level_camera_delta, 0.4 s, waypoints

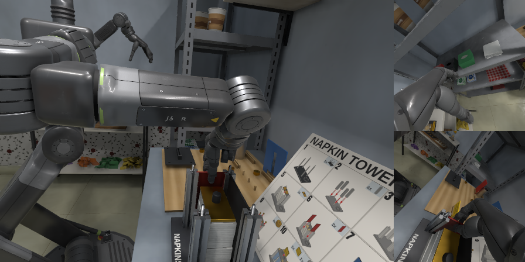R 55 241 439, -2 100 6, -4 -6 100, 2, tips 15 38 125, 24 54 126, 6 56 125, -10 43 56, -22 42 51. L -326 -1 1278, 0 100 0, -89 0 -46, 96, tips 15 12 123, 21 -106 124, 4 -106 125, -13 -107 122, -28 -104 102. Base. Camera 399, 3 30 95, 100 -9 0

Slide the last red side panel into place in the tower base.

R502447509500510500516t501491499i500513500m500510500r500498503l500498504 L500500500 B500500500
